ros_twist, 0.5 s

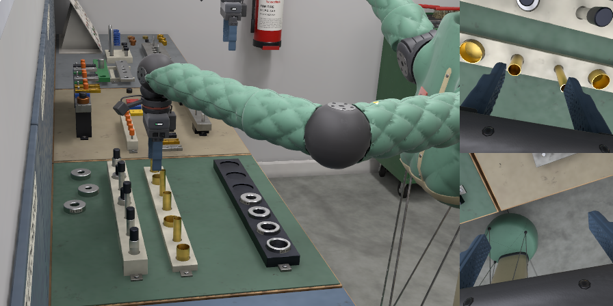R 623 -401 305, 0 0 -100, 0 -100 0, 110. L 860 99 131, 2 0 -100, 9 -100 0, 66. Base. Camera 922 1613 737, -15 -92 -36, -99 14 5

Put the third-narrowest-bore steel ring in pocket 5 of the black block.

right_twist: {linear: {x: 0.000, y: 0.000, z: 0.000}, angular: {x: 0.00, y: 0.00, z: 0.00}}
right_gripper: {position: 0.110}
left_twist: {linear: {x: 0.222, y: -0.007, z: -0.024}, angular: {x: 0.00, y: 0.03, z: 0.00}}
left_gripper: {position: 0.066}
cmd_vel: {linear: {x: 0.000, y: 0.000}, angular: {z: 0.000}}
